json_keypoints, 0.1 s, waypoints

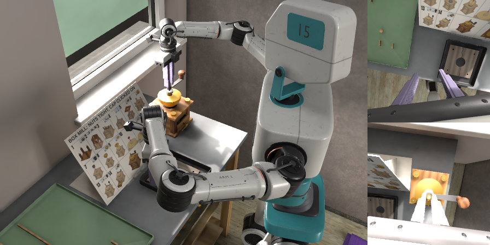R 542 -354 227, 0 0 -100, -32 -95 0, 16. L 450 139 198, 0 0 -100, 5 -100 0, 61. Base. Camera 139 1009 1215, 18 -74 -65, -97 -24 0
{"right": {"points": [541.5, -354.5, 346.8, 547.7, -337.5, 226.9, 536.2, -371.4, 226.8]}, "left": {"points": [450.1, 139.4, 317.6, 452.1, 98.8, 197.7, 447.7, 179.5, 197.5]}, "base": [0.0, 0.0, 0.000]}

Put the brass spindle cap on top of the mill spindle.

{"right": {"points": [541.1, -355.3, 341.6, 544.9, -345.2, 221.7, 538.5, -364.1, 221.5]}, "left": {"points": [450.2, 139.9, 317.1, 452.5, 98.7, 197.4, 448.1, 179.3, 196.8]}, "base": [0.2, 0.0, 0.001]}
